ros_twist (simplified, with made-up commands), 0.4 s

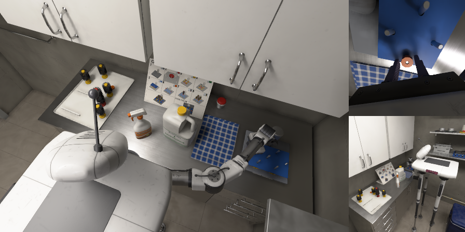R 636 -533 64, -1 1 -100, -89 -45 0, 38. Base. Camera 66 -248 1124, 51 16 -85, 34 -94 3

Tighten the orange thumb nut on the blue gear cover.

twist: {linear: {x: 0.000, y: -0.001, z: 0.001}, angular: {x: 0.01, y: 0.01, z: 0.00}}
gripper: {position: 0.020}
cmd_vel: {linear: {x: 0.000, y: 0.000}, angular: {z: 0.000}}
